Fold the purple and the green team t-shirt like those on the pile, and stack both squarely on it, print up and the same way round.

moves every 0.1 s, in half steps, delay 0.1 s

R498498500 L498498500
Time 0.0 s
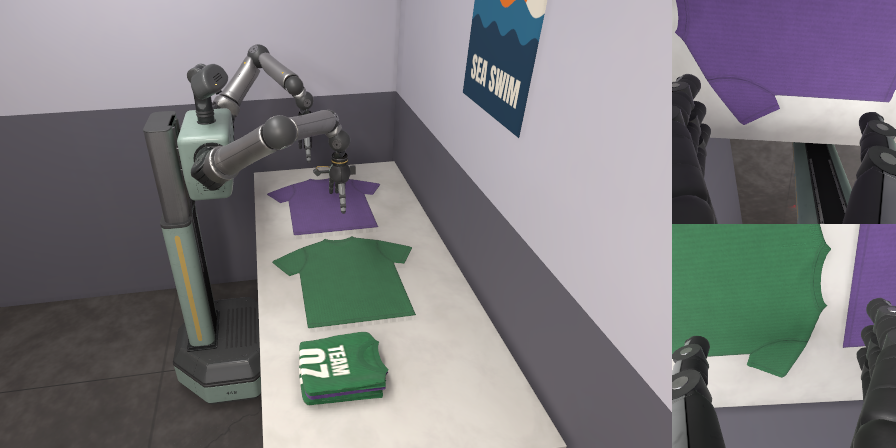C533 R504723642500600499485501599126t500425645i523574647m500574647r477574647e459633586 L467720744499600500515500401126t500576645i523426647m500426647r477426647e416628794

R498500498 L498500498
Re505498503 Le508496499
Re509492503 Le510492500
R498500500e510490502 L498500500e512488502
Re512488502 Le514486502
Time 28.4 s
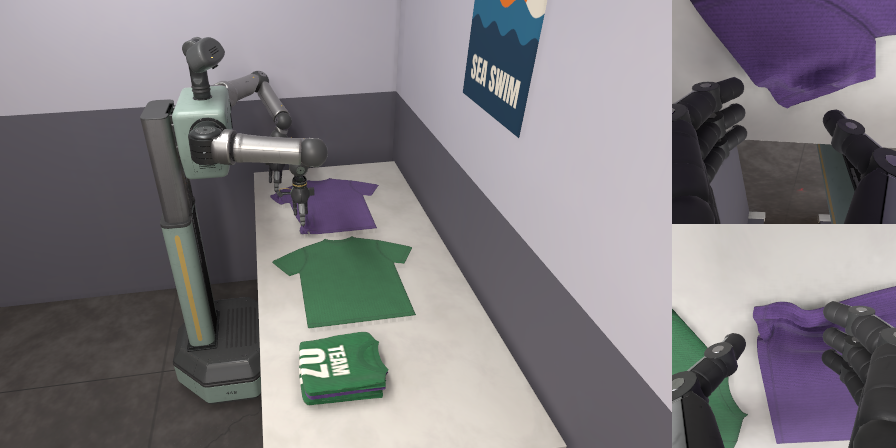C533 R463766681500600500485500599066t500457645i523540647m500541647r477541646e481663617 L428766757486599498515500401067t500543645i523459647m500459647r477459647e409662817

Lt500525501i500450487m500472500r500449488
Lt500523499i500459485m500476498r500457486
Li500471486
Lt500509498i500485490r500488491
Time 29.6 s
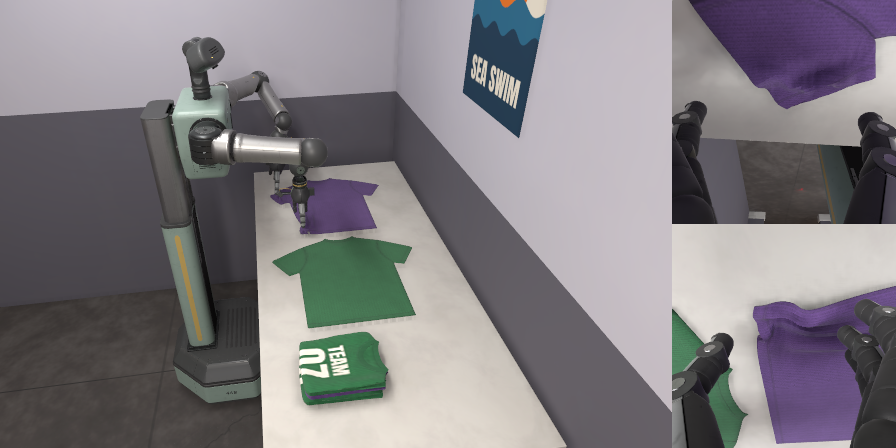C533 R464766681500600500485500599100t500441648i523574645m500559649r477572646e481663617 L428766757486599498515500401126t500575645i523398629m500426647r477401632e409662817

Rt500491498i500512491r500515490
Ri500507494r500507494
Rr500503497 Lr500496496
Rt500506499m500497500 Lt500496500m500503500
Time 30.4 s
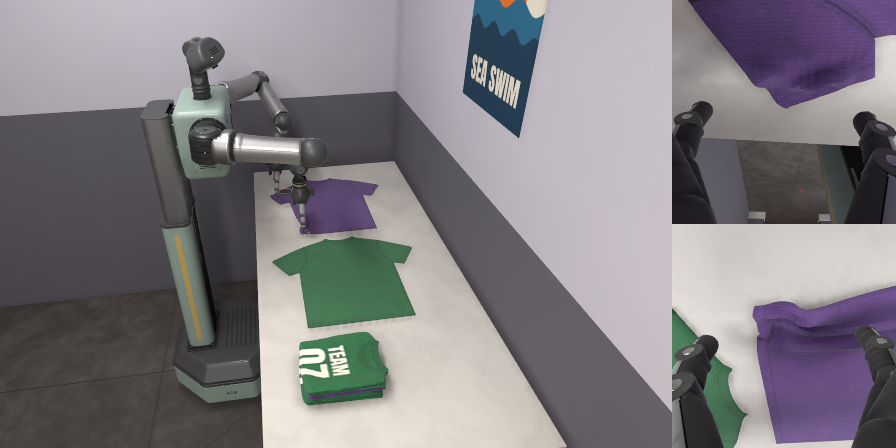C533 R464766681500600500485500599115t500434646i523602630m500567647r477599632e481663617 L427767757486599498515500401118t500569645i523398629m500433647r477402633e410662817

R500504502t500507500m500489500 L501504494t500492500m500510500
R500504502500502500500t500505499m500489499 L499504494t500494500m500510500
R500504502t500505499m500489500 L499504496t500494499m500510499
R500506502t500506499m500489500 L499506496t500494499m500510499
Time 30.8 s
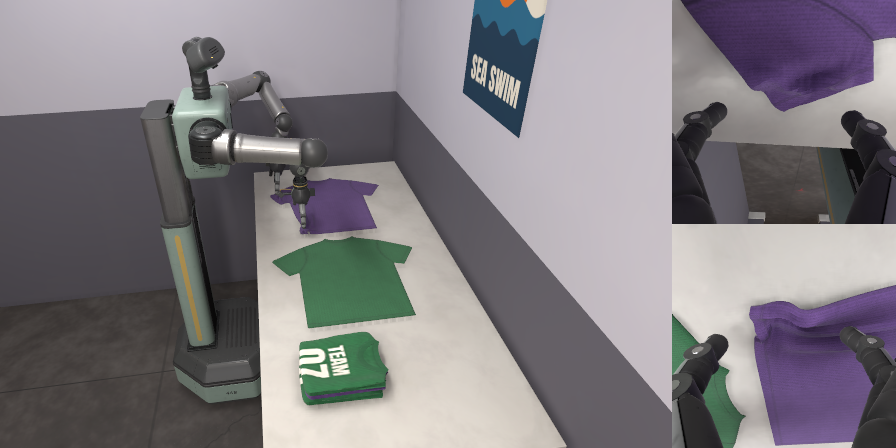C533 R464767682500600500485500599094t500442646i523602630m500554647r477599632e481664618 L428768756486599498515500401096t500559645i523398629m500445647r477402633e411662816

R500506502t500507499m500489500 L499506494t500493500m500511500
R500506502t500508500m500488500 L499506494t500492500m500511500
R500506500t500509500m500489500 L499506496t500491500m500512500
R500506498t500509500m500495500 L500506498t500491500m500505500
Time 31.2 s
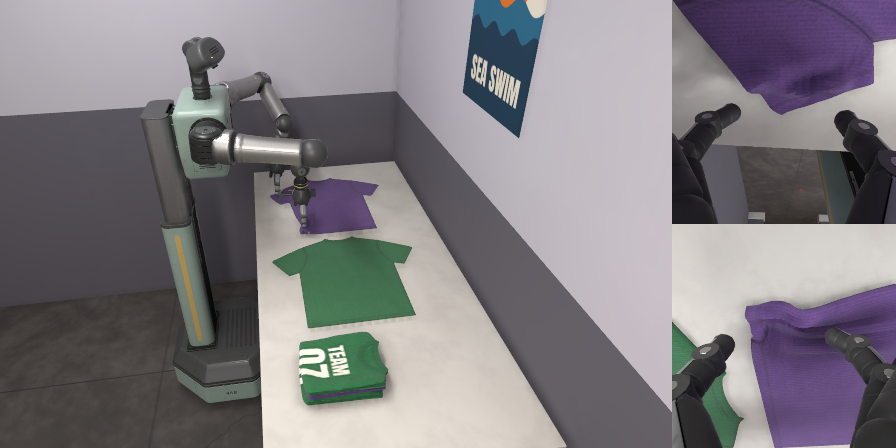C533 R465768683500600500485500599075t500449645i523602630m500541647r477599632e481665619 L428769756486599498515500401078t500552645i523398629m500457647r477402633e412663816

R498506498t500509500m500495500 L500504498t500491500m500505500
R498506498t500508500 L498504498t500492500m500504500
R498506498t500509500 L498506498t500492500
R500506498t500505500 L498506498t500496500
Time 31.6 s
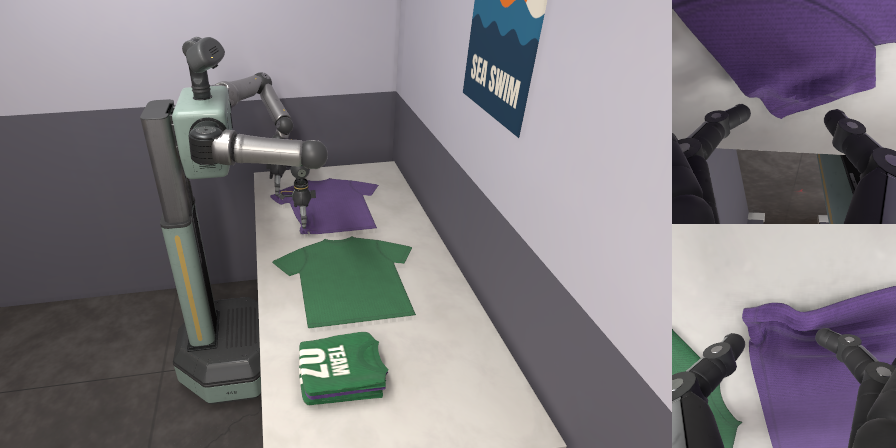C533 R465770683500600500485500599059t500458645i523602630m500534647r477599632e481666619 L428771756486599498515500401061t500543645i523398629m500464647r477402633e413664815

R500506498t500505500 L499506496t500495500
R497506496m500495499 L500506498t500495500
R498506498t500508499i500496503m500486497r500501499 L498506498t500493499i500501501m500511498r500496497
R500506498t500501500i500501500m500499500r500504497 L498504498t500499500i500500499m500501500r500495496
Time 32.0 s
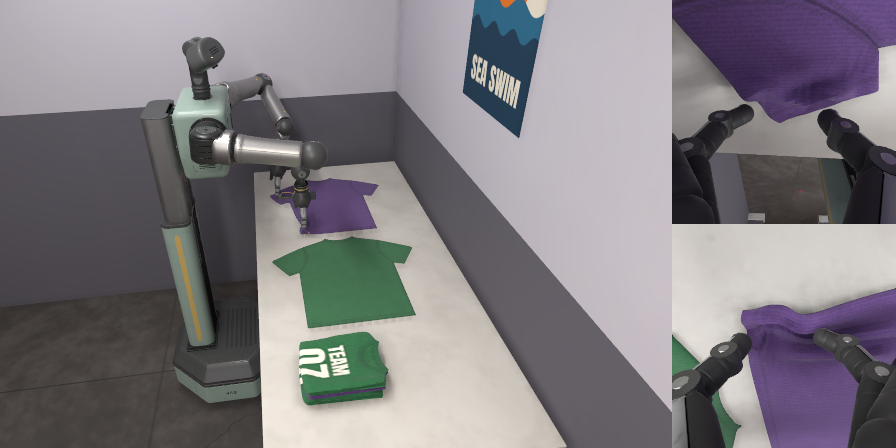C533 R465772683500600500485500599051t500463645i523602630m500533647r477599632e480667620 L428773756486599498515500401053t500538645i523398629m500467647r477402633e413665815

R500506498t500501500m500504501 L500504498t500497500m500503500r500496496
R498506498 L500504498t500500501m500495501
R498504498t500499500 L498504498t500499500i500496496r500498498
R498502498 L498504498i500496496r500496496
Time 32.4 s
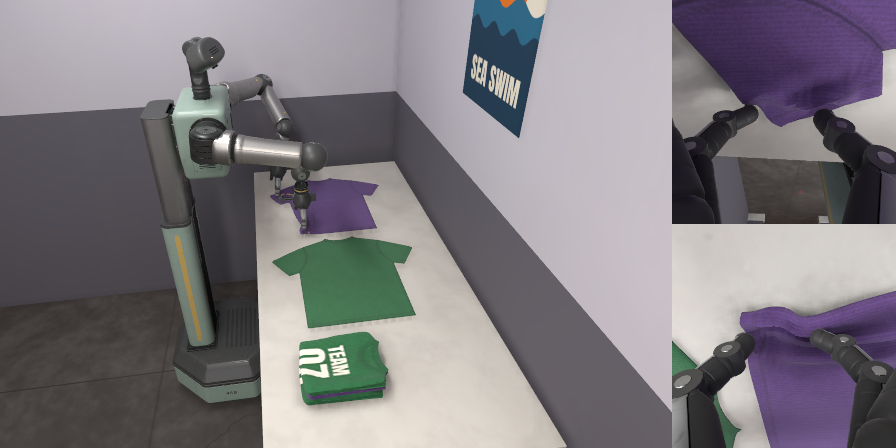C533 R465773683500600500485500599047t500466645i523602629m500531647r477602630e480668620 L428774756486599498515500401046t500534645i523401632m500470646r477400632e414666815

R498502498 Li500496496r500496496
Lt500501500i500496496r500496496
Lt500501500i500496496
Li500496496
